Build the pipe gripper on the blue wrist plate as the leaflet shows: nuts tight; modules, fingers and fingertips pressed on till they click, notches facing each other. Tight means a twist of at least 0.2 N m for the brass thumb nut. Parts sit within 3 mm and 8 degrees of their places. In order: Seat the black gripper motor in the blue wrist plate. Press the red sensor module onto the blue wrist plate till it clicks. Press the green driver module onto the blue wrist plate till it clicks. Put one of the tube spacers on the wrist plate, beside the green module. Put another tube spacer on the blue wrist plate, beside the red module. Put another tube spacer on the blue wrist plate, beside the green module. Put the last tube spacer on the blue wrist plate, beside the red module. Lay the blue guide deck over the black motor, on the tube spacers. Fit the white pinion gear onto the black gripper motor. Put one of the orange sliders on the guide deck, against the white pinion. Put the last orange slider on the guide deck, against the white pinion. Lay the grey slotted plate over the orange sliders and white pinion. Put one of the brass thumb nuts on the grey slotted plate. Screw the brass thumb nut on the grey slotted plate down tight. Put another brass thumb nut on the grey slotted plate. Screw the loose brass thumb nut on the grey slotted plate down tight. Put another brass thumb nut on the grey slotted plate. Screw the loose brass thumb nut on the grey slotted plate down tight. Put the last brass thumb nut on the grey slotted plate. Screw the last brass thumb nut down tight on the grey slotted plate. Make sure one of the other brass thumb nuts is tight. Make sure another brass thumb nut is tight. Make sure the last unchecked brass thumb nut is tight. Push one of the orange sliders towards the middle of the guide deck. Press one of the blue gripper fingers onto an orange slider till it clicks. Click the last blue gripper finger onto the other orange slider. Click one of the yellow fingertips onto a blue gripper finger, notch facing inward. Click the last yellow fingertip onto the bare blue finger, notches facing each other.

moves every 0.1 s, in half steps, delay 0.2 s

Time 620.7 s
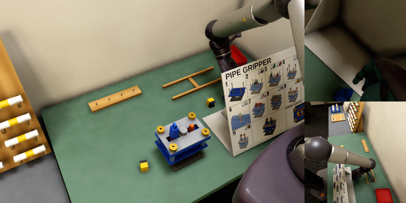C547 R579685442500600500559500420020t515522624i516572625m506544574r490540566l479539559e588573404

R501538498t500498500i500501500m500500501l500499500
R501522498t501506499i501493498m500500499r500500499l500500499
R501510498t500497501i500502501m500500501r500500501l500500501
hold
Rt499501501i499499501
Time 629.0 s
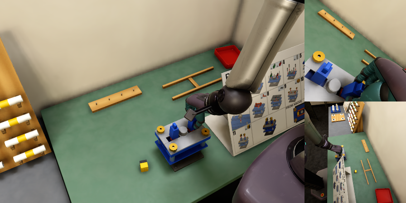C547 R534665383500600500456500590007t516531624i516561625m506545563r490543556l478542551e575532382

R503522499
hold
R502498501t502522492
hold
hold
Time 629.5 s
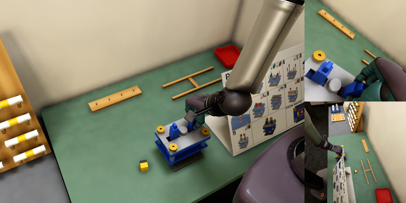C547 R534666383500600501455499590007t516531624i516561625m506545563r490543556l478542551e574534383

R501500498
hold
hold
R503496497
R503492497
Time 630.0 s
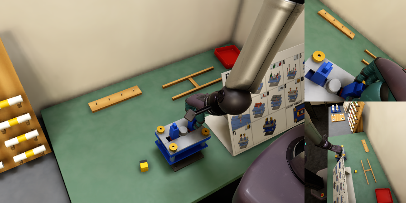C547 R534666383500600500456500590007t515531624i516560625m506545563r490543556l478542551e574533382

hold
hold
hold
hold
R501498498t504533486i506468485r499500501
R501500498t503529488i505471487
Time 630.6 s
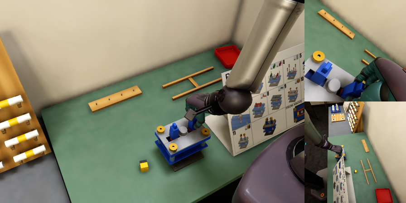C547 R535665383500600500456500590007t515531624i516561625m506545563r490543556l478542551e575532382

R501502498t501510497i502490497r500500499
Rt500499500i500501500r501500499
Rt500496500i499503500
Rt500495500i499505500
Rt500495500i499507500m500498503r500498504l500498504
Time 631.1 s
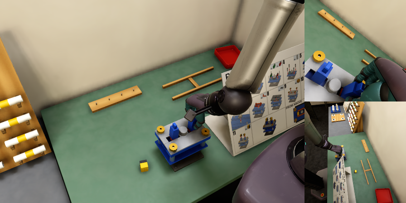C547 R534665383500600500456500590010t515529624i516562626m506545563r490543556l478542551e574532382

Rt500497500i500505500m500499504l500499503
Rt500499500m500499508r499498507l501498506
R502496501
R503482499m500500503l500500503
R503466499m500500502r500500502l500500502
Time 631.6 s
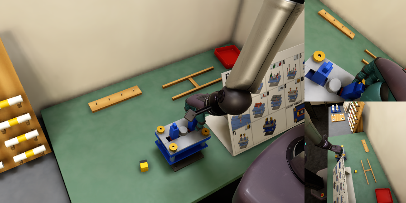C547 R534665383500600500456500590017t515524624i515569626m506543569r490541562l479540556e574532382

R503452499500502500500m500500502r500500502l500500502
R501444503500506500500t500496500i500504500m500500502r500500502
R500434515502520495500m500500502
R495430531502538490500e476428397
R489448554504552486500e459454425
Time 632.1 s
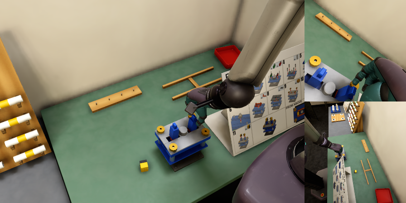C547 R535658384500600500457500590020t515522624i516571626m506543573r490540565l478539559e576525375

R484476574503558484500e450492471
R485510587503562484500
R487532593502562481500
R491546593499562482500
R499552591497562481500
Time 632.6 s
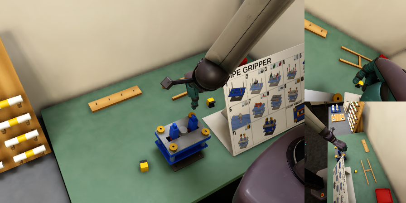C547 R532652396510600501491500600023t515520624i516573626m506543574r490540566l478539559e569518364

R511556588497564481500
R522560584496564480500
R537560580495562482500
R547560576492562483500
R559558568491562485500
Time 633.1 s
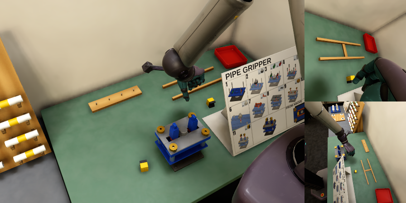C547 R534662414521597492534501594023t515520624i516573626m506543574r490540566l478539559e558533377

R569556562489562484500
R577556554489562486500
R583554550489562486500
R585554549488562488500
R584552547485560489500
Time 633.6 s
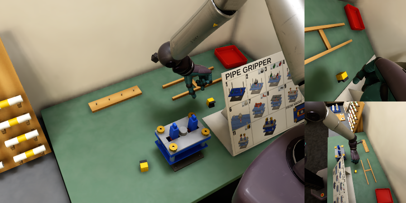C547 R546674427524594475570501571023t515520624i516573626m506543574r490540566l478539559e557549389

R572554539486554492500
R555554529489544495500
R533540515493528497500
R517522506
R506508501
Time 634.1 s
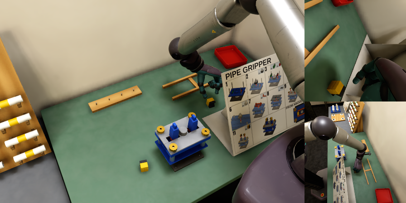C547 R560685434518589459591501541023t515520624i516573626m506543574r490540566l478539559e564567399

hold
hold
hold
R500510500
R499524502503500499500t500502500i500499500
R499534502t500507499i500494499m500500499
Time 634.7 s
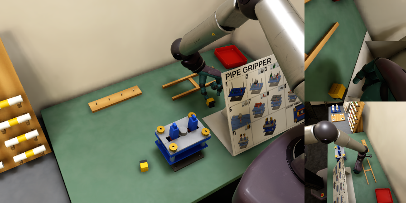C547 R561687435517589457593501537023t515520624i516573626m506543574r490540566l478539559e565572400

R500538500t500501500i500499500m500501500
R501534498t500506499i500494499m500500499l501500499
R501526498t500498500i500501500m500500501l501500500
R501516498
Rt500497501
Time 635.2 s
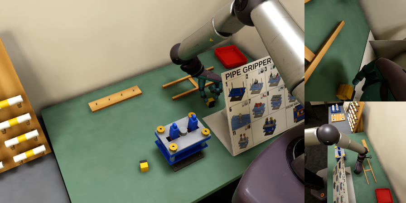C547 R561692435517589458593500537017t515524624i516570625m506544574r490540566l479539559e563577401

Ri499501500
Rt500504500i499496500
Rt500506500
Ri500496500
Rt500504500i500495500
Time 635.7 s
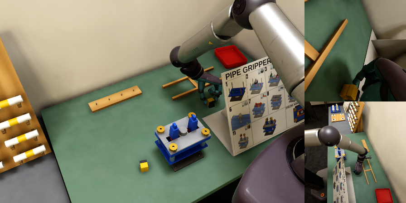C547 R561695435517589458593500537018t515523624i515570625m506543574r490540566l479539559e563579401

Rt500504500
Rt500504500i500498500
Rt500507498i501493498m500500499
Rt501515495i502484495m500500497r500500497l500500498
Rt502522492i504478492
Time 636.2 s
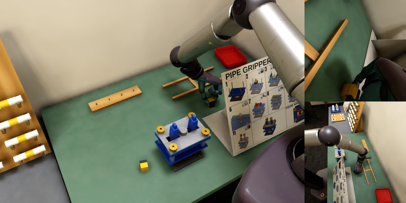C547 R561695435517589458593500537010t515529625i515565626m506543574r490540566l479539559e563579401

Rm500500497r500500497l501500497
Ri504478492m500500497r500500497
Rm500500497l501500498
Rm500500497r500500497l500500498
hold
Rm500500497r500501497l500500498
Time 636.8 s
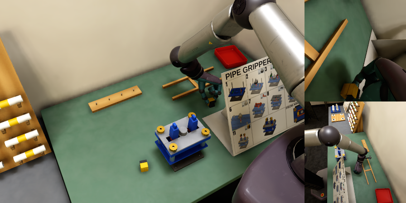C547 R561695435517589458593500537008t515531624i516564625m507543569r490540561l479539555e563579401

R501496498
R496480494500492500500m500500497r500501498l500501498
R488464488500482500500
R470450474500462500500
R454444462500446500500t503521493m500501499r500501499l500501499
R441442450500432500500
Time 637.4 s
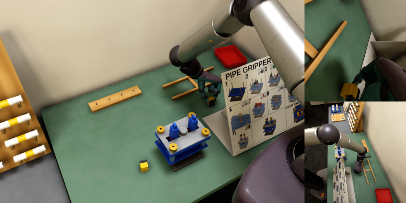C547 R560692434519589459591500542008t515531624i516564625m507544564r490541557l479540552e563576401

R436444443500426500500
R435444440500424500500m500501499r499501499l500501499
R435446440500424500500
R437444439500424500500
R438444437500424500500
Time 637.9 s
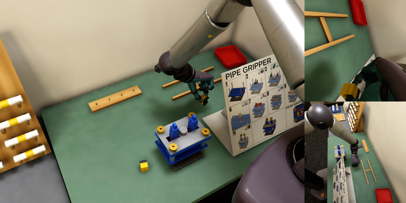C547 R549681425536589472562500578009t516531624i516564625m507545563r490543556l478542551e556560394

R442444434500424500500
R444444433500424500500
R450446431499424502500
R453446429499424502500
R457446426500424500500
